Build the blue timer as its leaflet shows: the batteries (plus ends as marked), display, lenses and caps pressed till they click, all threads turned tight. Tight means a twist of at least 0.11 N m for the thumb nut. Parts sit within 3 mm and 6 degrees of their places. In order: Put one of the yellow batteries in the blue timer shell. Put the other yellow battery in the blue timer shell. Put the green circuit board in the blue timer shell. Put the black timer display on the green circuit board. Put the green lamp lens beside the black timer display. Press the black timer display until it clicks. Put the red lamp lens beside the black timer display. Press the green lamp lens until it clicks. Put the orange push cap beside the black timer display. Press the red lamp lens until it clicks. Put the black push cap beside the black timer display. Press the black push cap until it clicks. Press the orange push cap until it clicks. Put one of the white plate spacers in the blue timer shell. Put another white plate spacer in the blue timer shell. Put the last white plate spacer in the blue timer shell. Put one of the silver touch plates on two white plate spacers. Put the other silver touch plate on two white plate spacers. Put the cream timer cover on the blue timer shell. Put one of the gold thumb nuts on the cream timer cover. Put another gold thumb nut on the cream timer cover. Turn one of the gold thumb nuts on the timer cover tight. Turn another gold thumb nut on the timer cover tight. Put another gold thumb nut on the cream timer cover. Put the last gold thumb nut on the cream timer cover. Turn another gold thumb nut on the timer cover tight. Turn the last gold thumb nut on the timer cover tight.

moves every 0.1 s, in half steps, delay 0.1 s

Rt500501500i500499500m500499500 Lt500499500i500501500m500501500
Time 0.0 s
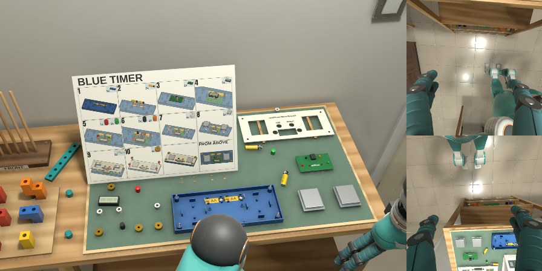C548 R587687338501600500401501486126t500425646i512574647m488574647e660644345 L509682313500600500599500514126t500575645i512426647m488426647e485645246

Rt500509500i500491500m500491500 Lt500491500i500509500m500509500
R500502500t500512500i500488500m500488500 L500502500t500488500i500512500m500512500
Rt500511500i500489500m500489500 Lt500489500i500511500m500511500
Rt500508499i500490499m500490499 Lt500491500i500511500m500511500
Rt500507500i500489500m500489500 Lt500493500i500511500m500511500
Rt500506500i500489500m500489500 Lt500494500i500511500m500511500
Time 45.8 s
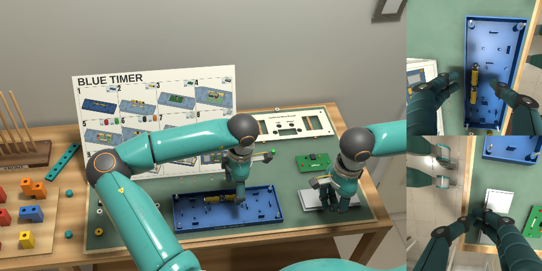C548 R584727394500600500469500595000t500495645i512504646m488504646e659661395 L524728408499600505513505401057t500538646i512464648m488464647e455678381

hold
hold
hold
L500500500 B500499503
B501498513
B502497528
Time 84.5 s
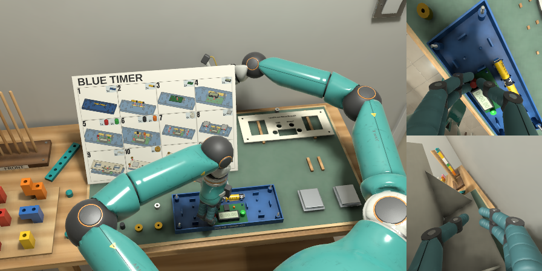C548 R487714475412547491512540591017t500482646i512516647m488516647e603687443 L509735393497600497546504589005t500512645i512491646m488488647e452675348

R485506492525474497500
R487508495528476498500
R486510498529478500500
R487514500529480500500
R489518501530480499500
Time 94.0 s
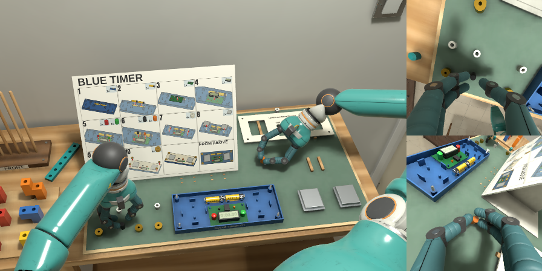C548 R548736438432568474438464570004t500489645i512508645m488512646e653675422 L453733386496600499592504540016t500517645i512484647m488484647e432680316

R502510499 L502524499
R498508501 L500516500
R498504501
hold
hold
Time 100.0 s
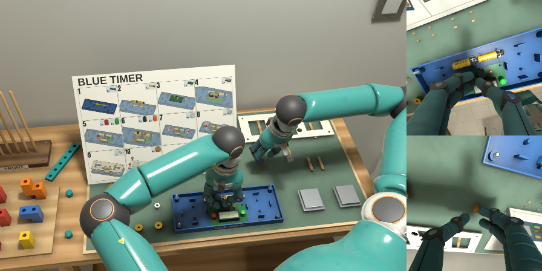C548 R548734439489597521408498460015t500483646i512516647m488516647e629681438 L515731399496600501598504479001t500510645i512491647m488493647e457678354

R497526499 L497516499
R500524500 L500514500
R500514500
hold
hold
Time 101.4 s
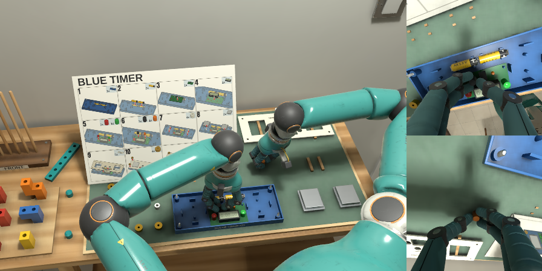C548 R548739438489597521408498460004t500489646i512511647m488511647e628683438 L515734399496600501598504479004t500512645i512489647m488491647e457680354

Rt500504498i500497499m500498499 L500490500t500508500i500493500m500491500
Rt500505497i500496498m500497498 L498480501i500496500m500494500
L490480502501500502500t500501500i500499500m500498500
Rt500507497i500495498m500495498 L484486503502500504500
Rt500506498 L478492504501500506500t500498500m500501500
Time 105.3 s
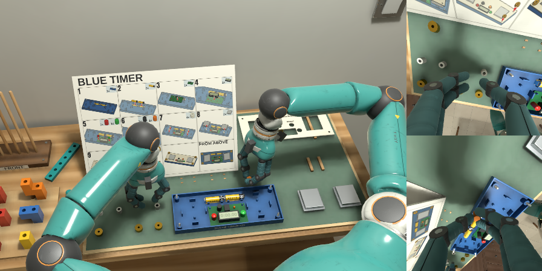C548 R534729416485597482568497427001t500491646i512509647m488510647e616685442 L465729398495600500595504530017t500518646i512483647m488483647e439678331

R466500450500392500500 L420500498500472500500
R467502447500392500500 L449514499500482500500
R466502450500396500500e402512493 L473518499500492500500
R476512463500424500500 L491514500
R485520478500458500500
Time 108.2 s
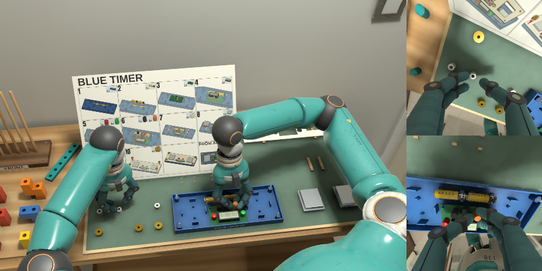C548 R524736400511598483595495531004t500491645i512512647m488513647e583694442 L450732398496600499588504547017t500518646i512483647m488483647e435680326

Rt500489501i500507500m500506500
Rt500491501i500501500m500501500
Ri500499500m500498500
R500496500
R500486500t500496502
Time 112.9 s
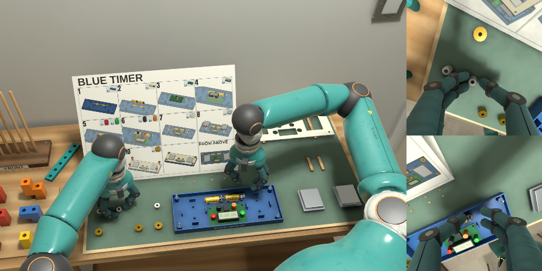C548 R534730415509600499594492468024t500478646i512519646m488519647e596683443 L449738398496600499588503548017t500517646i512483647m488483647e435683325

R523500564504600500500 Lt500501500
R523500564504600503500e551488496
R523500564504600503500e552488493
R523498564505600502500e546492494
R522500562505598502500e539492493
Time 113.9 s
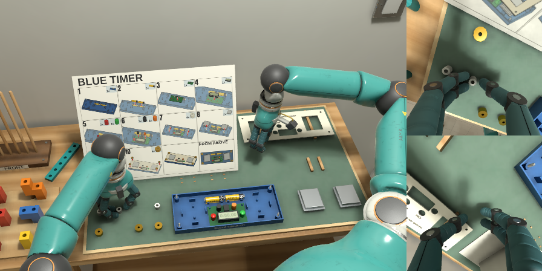C548 R547730450498600500438499422022t500480646i512519646m488519647e621679440 L449738398497600499588503548017t500517645i512483647m488483647e435683325

R524500562505600506500
R523500564507594506500
R524500570504568505500
R528500580504540503500
R534500592503518501500e496500502
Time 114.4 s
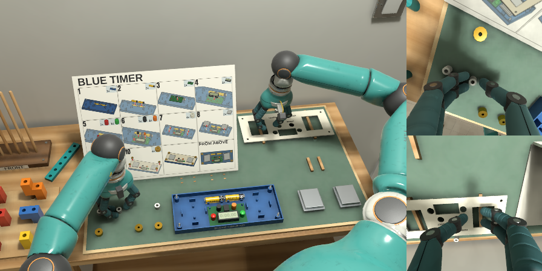C548 R553730466496600507401497486022t500480646i512519646m488519647e626679438 L449738398497600499588503548017t500517646i512483647m488483647e435683325

R537500602e488500503
R532502593e481504507
R526504574e479508507
R516510548e488504503 Lt500502501
R509518524e496508502
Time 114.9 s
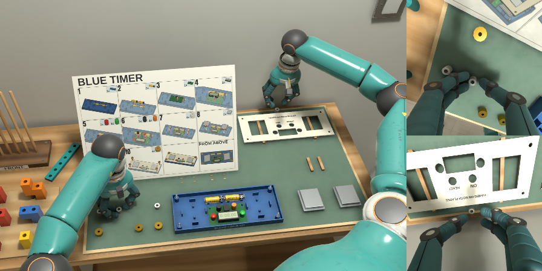C548 R563731492496600508400497494022t500480646i512519646m488519647e622680440 L449738398497600499588503548017t500517646i512483647m488483647e435683325

R502514508e502506499 Lt500502500
hold
hold
R500500500
Lt500502501
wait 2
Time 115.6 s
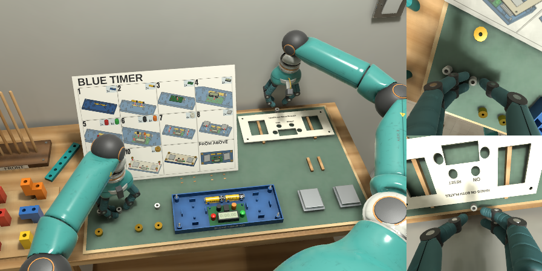C548 R563733494496600509400497493022t500480646i512519646m488519647e622681440 L449738398497600499588503548017t500518645i512483647m488483647e435683325

L500500500t500496501i500506500m500505500
Lt500496500
L500500500t500495500i500506500m500505500
Lt500494500i500506500m500505500
Lt500495500i500506500m500505500
Lt500494500i500506500m500505500
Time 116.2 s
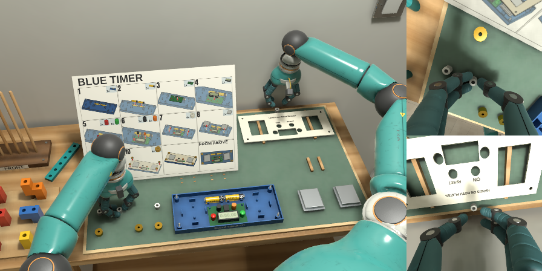C548 R563733494496600509400497493022t500480646i512519646m488519647e621681440 L449738398496600499588504548006t500513646i512490647m488489647e435683326

L500500500t500499499i500501499m500506499
Lt500495498i500504498m500503499
R500502500 L500498500t500494497i500505497m500503498
R500508500 L500486500
R500518500 L501472502
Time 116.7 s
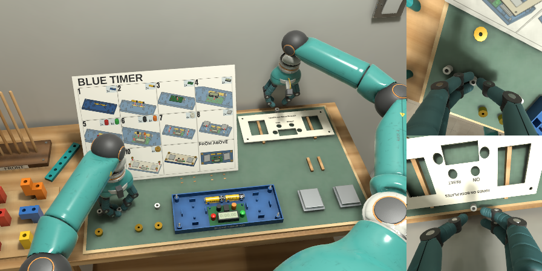C548 R563733494496600509400497493022t500480646i512519646m488519647e621681440 L449737398496600499588504548003t500512646i512492647m488491647e435683326

R500524500 L510462502500498500500t500494498
R500526500 L523458502500496500500
R500522500 L549468506500494500500
R503518501 L576484507500494500500
R501512502 L599494509500492500500e523486536
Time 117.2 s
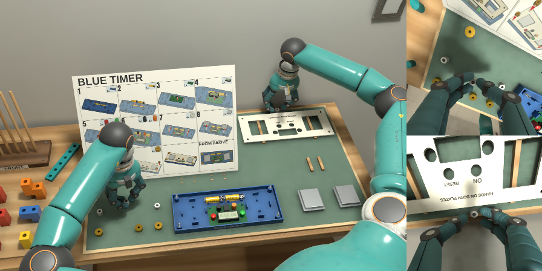C548 R563739494497600509400497493022t500480646i512519646m488519647e622683440 L457728398496600499586504551003t500511646i512492647m488491647e436679328

R500504500 L615498510500490500500
L620500510499488498500
L615502510499488498500
L599500509500492500500
L579502508500494500500
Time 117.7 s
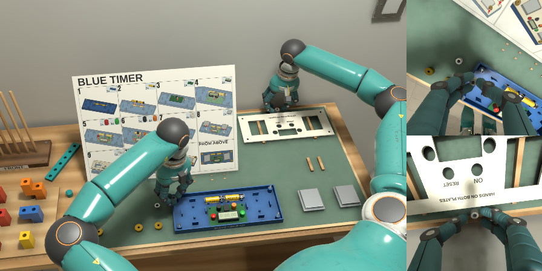C548 R564740494497600509400497493021t500480646i512519646m488519647e622684440 L488728401496600499581504559003t500511646i512492647m488491647e445676340

L550512503
L525520502501498497500
L507516501
hold
hold
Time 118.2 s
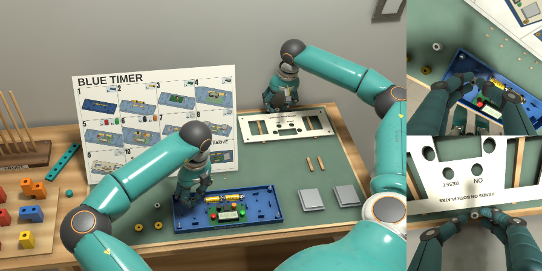C548 R563740494497600509400497493022t500480646i512519646m488519647e622684440 L497731402497600499579503561003t500511646i512492647m488491647e450677346

hold
hold
L500500500
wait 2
R500500500t500505500i500495500m500495500 L499504498
R500498500 L498508496
Rt500505500m500495500 L499512498
Ri500498500m500498500 L500512500
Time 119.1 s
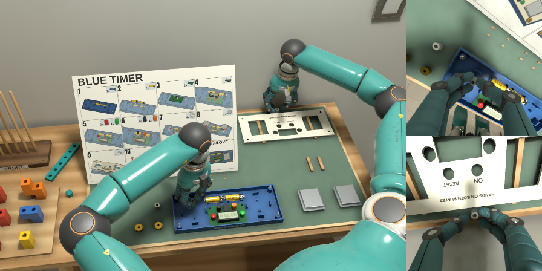C548 R563740494497600509400497493014t500484646i512515647m488515647e622684440 L497732401497600499579503561003t500511646i512492647m488491647e449678346

Rt500504499i500497499m500497499 L502512499
Rt500502500i500497500m500498500 L502514499
Rt500503499i500498499m500497499 L500514500
Rt500503498i500498499m500497499 L499512498
hold
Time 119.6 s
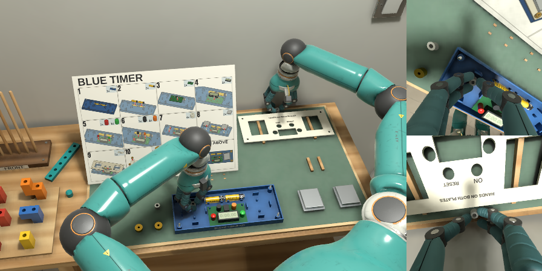C548 R563740494496600509400497493008t500487645i512513646m488512646e622684440 L497736401497600499579503561003t500511646i512492647m488491647e449680346

Rt500503499i500497499m500498499 L500502500
hold
Rm500499500
hold
hold
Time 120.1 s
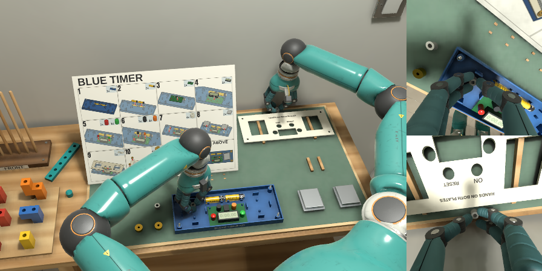C548 R564740494496600509400497493006t500488645i512513646m488509645e622684440 L497736401497600499579503561003t500511646i512492647m488491647e449680346

Lt500497499i500502499m500502499
Ri500496499 Lt500501500i500501500m500501500
Lt500502500i500499500m500498500
Lt500503500i500497500m500497500
Lt500503500i500496500m500495500
Lt500505500i500493500m500494500
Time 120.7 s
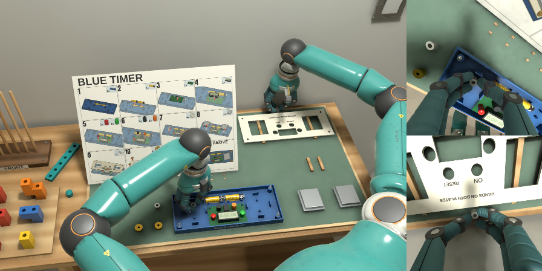C548 R564740494496600509400497493005t500488645i512513646m488509645e622684440 L497736401497600499579503561007t500514646i512490647m488489647e449680346

Lt500503500
hold
Lm500499500
hold
L500498500
L500490500
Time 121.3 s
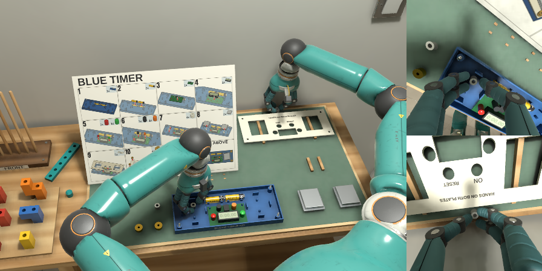C548 R564740494496600509400497493005t500488645i512513646m488509645e622684440 L497736401497600499579503561016t500517646i512484647m488484647e449680346

L498480501
L498470501
L500468500
L502474499
L500486500
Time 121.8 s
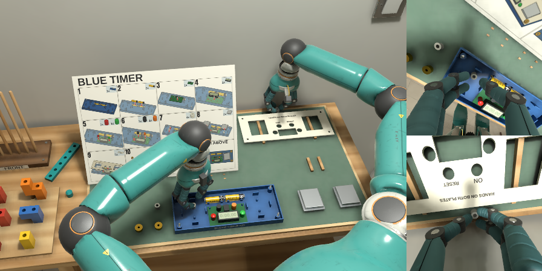C548 R564740494496600509400497493005t500488645i512513646m488509645e622684440 L497730401497600499579503561016t500517646i512483647m488484647e450677346

hold
hold
hold
R500486500 L486496493
R499470498500498500500 L465494487500498500500e482490475
R498458490500482500500 L441490477501488497500
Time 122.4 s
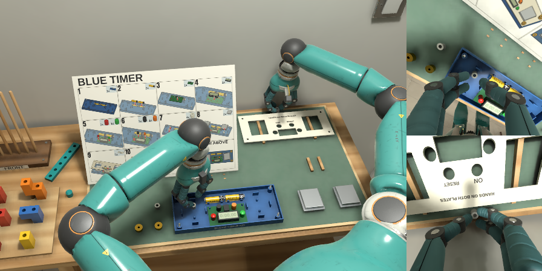C548 R564739494496600509400497493005t500488645i512513646m488509645e622683440 L496728401497600499579503561016t500517646i512484647m488484647e449676345

R493454477500464500500 L425486471502480495500
R485468449500448500500 L435488473502484495500
R480486423500436500500 L456494481499492498500
R476496401499424498500 L479498492500496500500
R472500387499416498500
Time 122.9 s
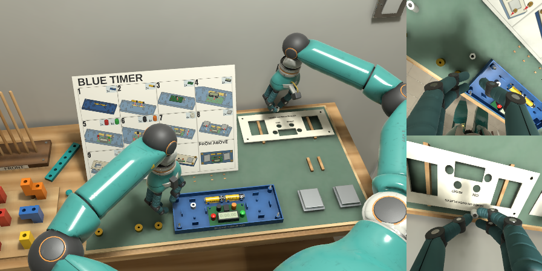C548 R560730483493600507410497457005t500488645i512513646m488509645e626680438 L480726394500600500572500570016t500517646i512483647m488484647e440675332

R469500382499410498500e516492492
R468500380497408499500e505488496
R469500382497410499500
R469500382497410499500
R467500381497410499500
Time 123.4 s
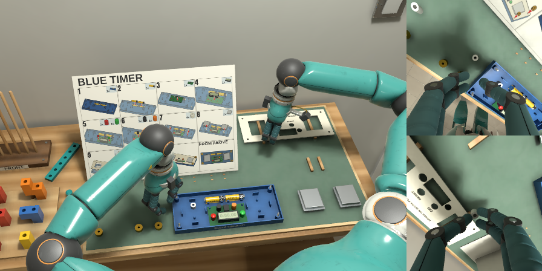C548 R552730451492600500473498404005t500488645i512513646m488509645e630678437 L480726394500600500571500570016t500517646i512483647m488484647e439676332

R467502381497410499500
R467502381497410499500e450504517
R468500385497412499500
R473500400498424501500 L500500500
R479504422498440501500
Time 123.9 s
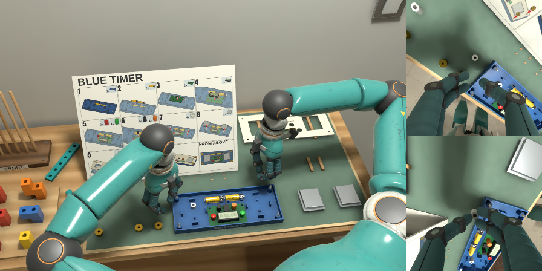C548 R543730418496600493555496417005t500488645i512513646m488509645e617680441 L480726394500600500571500570016t500517646i512483647m488484647e439675332

R486510451497462499500
R493518475497482499500
R498514490498494501500
hold
hold
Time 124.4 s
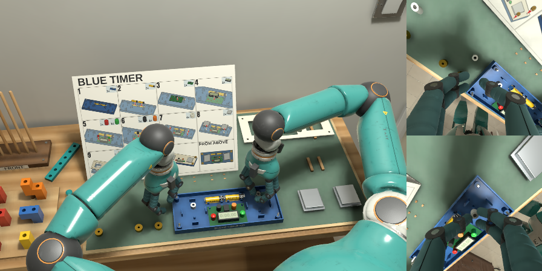C548 R540732406499600490579495439005t500488645i512513646m488509645e607683443 L480726394500600500571500570016t500517646i512483647m488484647e439675332

R500500500500500500500
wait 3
R499506503497500493500
R498512505494500487500
R497516504
R499516503
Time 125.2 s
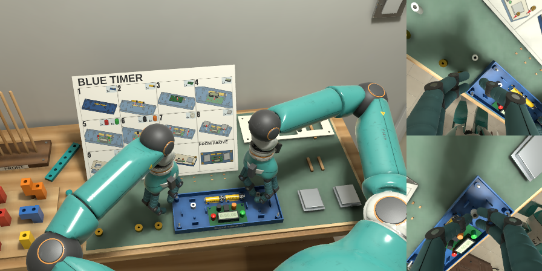C548 R539734406504599488579490439005t500488645i512513646m488509645e605684443 L480726394500600500571500570016t500517646i512483647m488484647e439675332

R500518500
R500516500
R500510500
hold
hold
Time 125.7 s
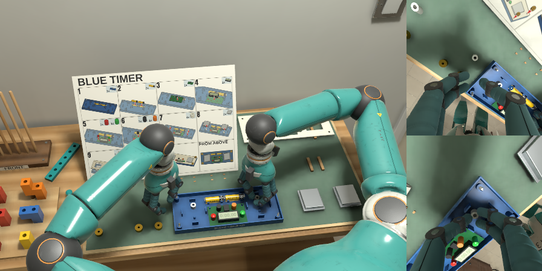C548 R539738406504599488579489439005t500488645i512513646m488509645e605686443 L480726394500600500571500570016t500517646i512483647m488484647e439675332

hold
Rt500501500i500498499
R500498500t500501500i500499500
R500496500t500498500i500502500m500502500
R500494500t500497500i500503500m500503500
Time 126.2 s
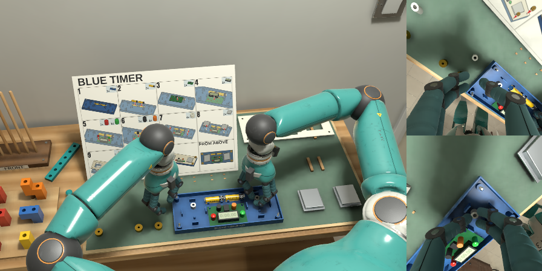C548 R539738406504599488579489439006t500488645i512513646m488509645e605686443 L480726394500600500571500570016t500517646i512483647m488484647e439675332

R500486500m500503500e496484497
R500476500m500503500
R500470500t500498500m500503501
R500468500m500503501
R500480500m500503501
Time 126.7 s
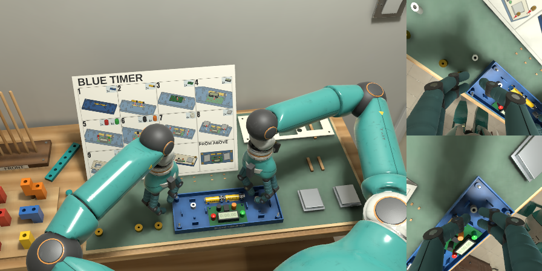C548 R539733406504599488579489439012t500485645i512516646m488513646e605683443 L480726394500600500571500570016t500517646i512483647m488484647e439676332

hold
hold
hold
B500503497
Rt500499500 B500508492
B500514486
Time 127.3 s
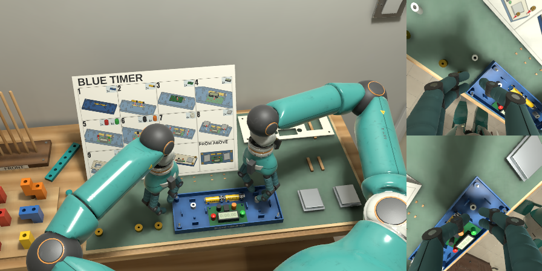C548 R540730406504599488578489439015t500484645i512516646m488516646e605682442 L480726395500600500571500570016t500517646i512483647m488484647e439676332

B501519481
B501524476
B501528473
B502532469
B502534467
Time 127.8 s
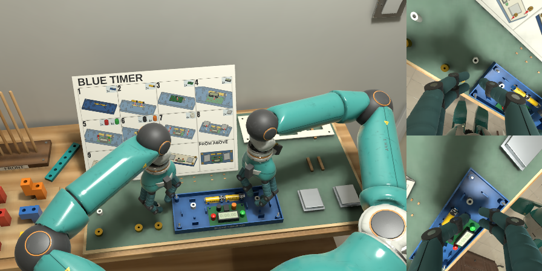C548 R538730402503599487573489433015t500483645i512516646m488516646e606682433 L477726395500600500577500564016t500517646i512483647m488484647e432676336

B502535465
B502535465
B502534466
B501533467
L500500500 B501531469
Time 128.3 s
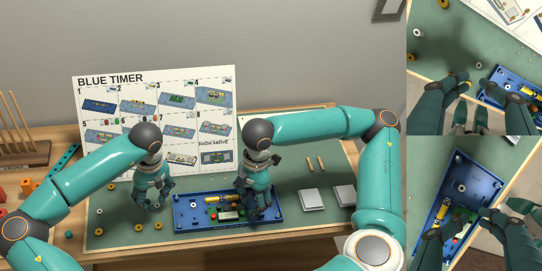C548 R534730395502599487565489425016t500483645i512516646m488516646e606682417 L474726396500600500584500555016t500517646i512483647m488484647e421676343

B501528472
B501524476
B501519481
B501514486
B500508492
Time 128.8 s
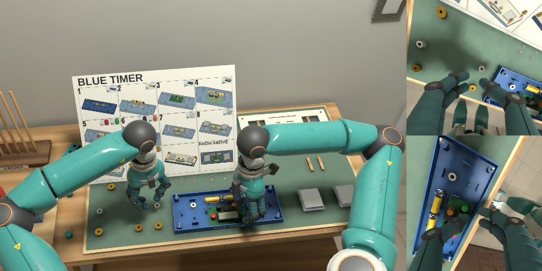C548 R531730390500599487556489418016t500483645i512516646m488516646e604682404 L470726397500600500589500545016t500517646i512483647m488484647e413676350

hold
hold
hold
hold
hold
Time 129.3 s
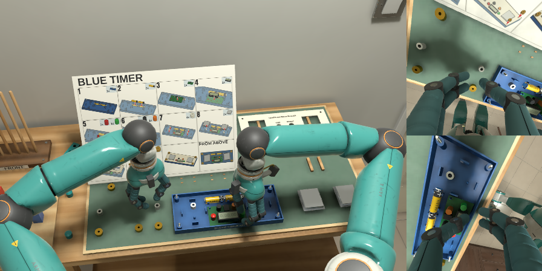C548 R531730389500599487555489417016t500483645i512516646m488516646e604682402 L470726397500600500590500544016t500517646i512483647m488484647e412676351

hold
hold
R484500503500502500500i500501500m500501500 L487498501
R464500508500510500500 L469498504
R440500513499544498500 L441496506500494500500
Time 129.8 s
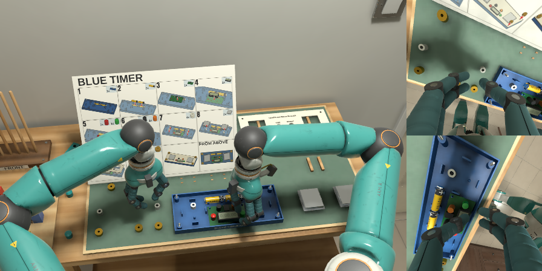C548 R528730390500599487553489416016t500483645i512516646m488516646e603682403 L468725397500600500590500544016t500517646i512483647m488484647e411676350

R422498517497582495500 L418492509500488500500
R412498519497600495500e425490515 L399490512500484500500
R408500521500604496500e425484510 L389490512500480500500
R410500520501604493500e419484507 L383490510500480500500
R410500520503604492500e418482503 L384492512499482503500
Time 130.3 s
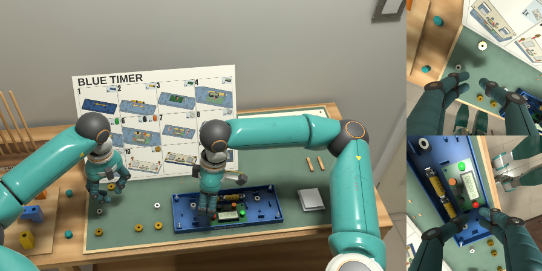C548 R505730395495599489476488404016t500483645i512517646m488516646e585680407 L443723400501600500583499556016t500517646i512483647m488484647e402676340

R410498520504604494500e414480496 L393490512501482502500
R410500520504604494500e412480490 L409492509501484502500
R415500517505598491500e411480484 L435494506
R424502516505586491500e416484480 L460496505500496500500
R448512511505560496500 L481498502
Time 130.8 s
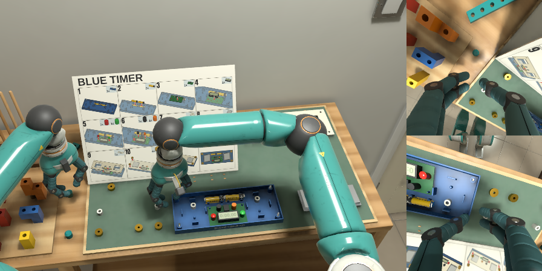C548 R481730401497600497407496464016t500483645i512517646m488516646e560675406 L419721403500600500575500566016t500517646i512483647m488484647e396675333

R472518506504532498500
R490512502 L503498501501500502500
R498506501500502500500
hold
hold
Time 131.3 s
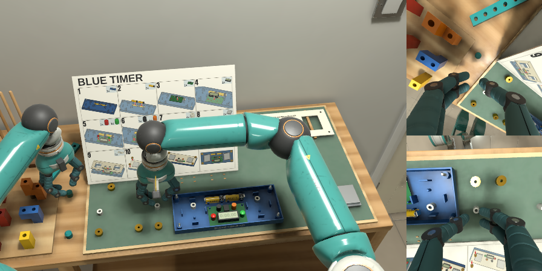C548 R476733402499600500401499485016t500483645i512517646m488516646e551675403 L417721403500600500575500566016t500517646i512483647m488484647e396676332

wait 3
R498506496
R497512495
R498520496
R499524498
R500526500
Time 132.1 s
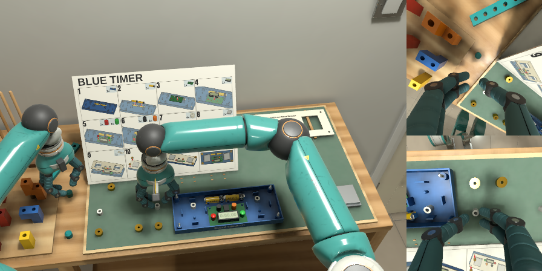C548 R475735401499600500401499485016t500483645i512517646m488516646e551676404 L417721403500600500575500566016t500517646i512483647m488484647e396676332

R500524500
R500516500
R500504500501502502500
hold
R500502500500500500500t500499501
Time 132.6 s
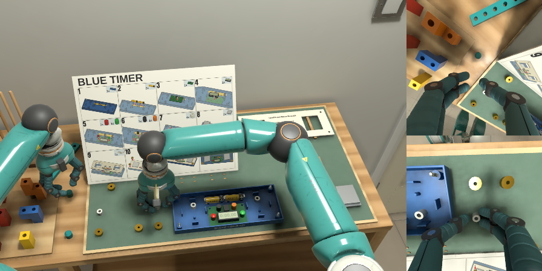C548 R475740401498600500401498485016t500483645i512517646m488516646e551679404 L417721403500600500575500566016t500517646i512483647m488484647e396676332

hold
hold
R500500500t500504500i500496500m500495500
hold
R498498501t500505500i500496500
Rt500505500i500496500m500495500
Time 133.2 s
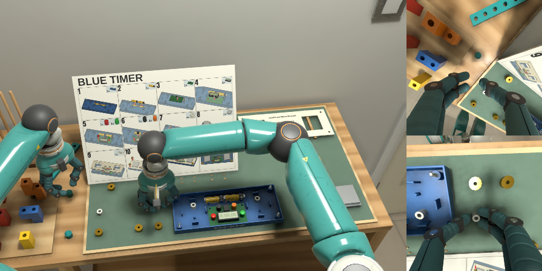C548 R475740401498600500401498485010t500486645i512514646m488513647e551679404 L417721403500600500575500566016t500517646i512483647m488484647e396676333

Rt500504500i500496500m500495500
R500500500t500505500i500496500m500495500
Rt500499500i500501500m500495500
Rt500502499i500499499m500498499
R500498500t500505497i500496498m500497498 L502500499
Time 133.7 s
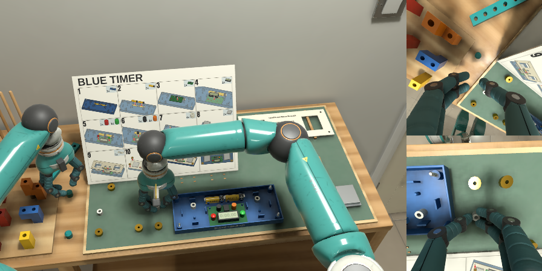C548 R475740401498600500401498485004t500489646i512511647m488509647e551679404 L417721403500600500575500566016t500517646i512483647m488484647e396676332

R500486500t500505498i500496499 L512504497
R502470499m500498499 L527508492500504500500
R513456499500506500500 L553514482499528503500
R528454498500512500500 L573522477499550503500e503502507
R556468498500516500500 L577528475499558503500e504504509
